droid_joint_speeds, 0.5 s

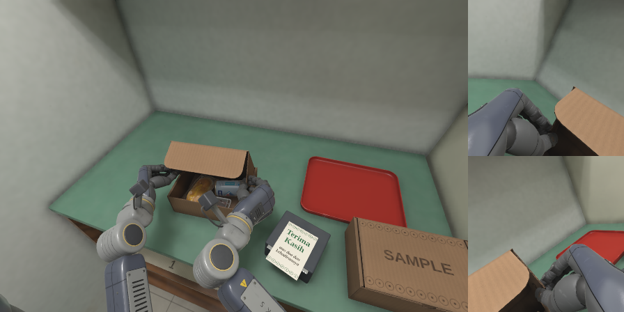R joints -25 27 -41 90 -55 -79 133, 522 111 968, 77 50 -39, 60 -78 19, 0, tips 16 38 124, 18 52 126, 5 49 124, -12 44 121, -27 49 109. L joints 89 -21 -56 123 16 -38 34, 492 325 965, 88 -26 -40, -36 -91 -19, 0, tips 17 -36 125, 16 -52 126, 5 -48 124, -13 -46 122, -27 -49 110. Torso joints 547. Base. Camera 179 -17 1411, 65 31 -69, 38 -92 -6

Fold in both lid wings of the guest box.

[0.00, 0.00, 0.00, 0.00, 0.00, 0.00, 0.00, 1.00, -0.007, -0.023, 0.010, 0.001, 0.013, 0.008, 0.000, 0.004, 0.003, 0.000, 0.002, 0.000, 0.000, 0.000, 0.000, -0.01, 0.01, 0.03, 0.02, 0.03, -0.02, -0.01, 0.95, 0.006, 0.050, 0.018, -0.006, -0.040, 0.014, -0.001, -0.015, 0.005, 0.000, -0.007, 0.000, 0.000, -0.006, 0.000, 0.000, 0.000, 0.000, 0.000]
